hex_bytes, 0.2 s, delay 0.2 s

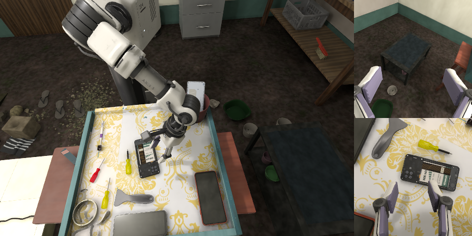R -85 594 288, -46 88 -15, -50 -12 86, 50. L 381 382 1118, 50 43 -75, -79 -14 -60, 96. Camera 1562, -3 81 59, 100 3 0

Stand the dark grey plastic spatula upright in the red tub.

90A69F96A75F886992797802804802800800800000
